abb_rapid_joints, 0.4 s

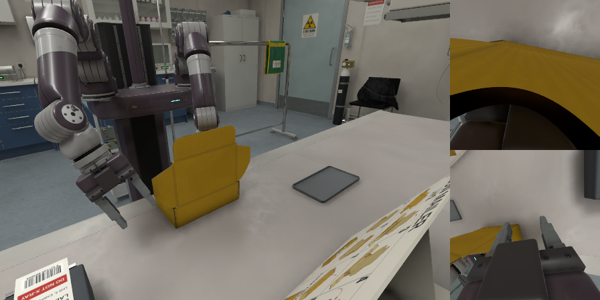R joints 17 54 18 69 44 37 -47, 594 -252 122, 28 36 -89, -4 -92 -38, 60. L joints -23 58 23 69 -6 25 28, 509 5 33, 10 0 -100, 0 -100 0, 40. Torso joints 710. Base. Camera 1037 -339 428, -74 55 -39, 60 80 -3
T_ROB_R: MoveAbsJ [16.9,53.5,17.8,69.1,44.4,37.4,-46.7], vmax, fine, tool0;
T_ROB_R: g_MoveTo 60.4;
T_ROB_L: MoveAbsJ [-23.4,57.5,23.4,68.7,-5.5,25.3,28.4], vmax, fine, tool0;
T_ROB_L: g_MoveTo 39.6;
Set_torso [709.6];
Set_base [0.0,0.0,0.0];

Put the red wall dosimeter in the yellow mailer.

T_ROB_R: MoveAbsJ [16.8,54.0,17.5,68.7,44.0,37.7,-46.2], vmax, fine, tool0;
T_ROB_L: MoveAbsJ [-23.4,60.2,23.4,67.0,-5.5,24.3,28.4], vmax, fine, tool0;
T_ROB_L: g_MoveTo 34.1;
